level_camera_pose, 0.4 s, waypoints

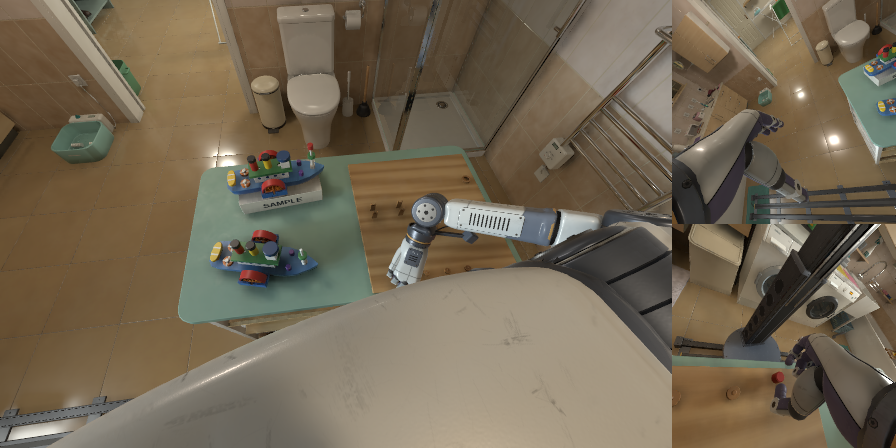R 188 680 214, 0 100 0, -37 0 -93, 18, tips 17 24 106, 17 70 108, 6 43 74, -10 40 66, -22 39 60. L -578 175 1, 0 100 0, 39 0 -92, 96, tips 15 12 123, 21 -106 124, 4 -106 125, -13 -107 122, -28 -104 102. Base. Head -23 60. Camera 706, 0 87 50, 100 0 0
R547670304500600500463500407018t500500500i500500500m500500500r500500500l500500500 L356544250500600500539500408096t500500500i500500500m500500500r500500500l500500500 B500500500 E500500

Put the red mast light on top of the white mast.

R547675304501600500463500407011t501505500i500495500r500500501l501500500 E501500
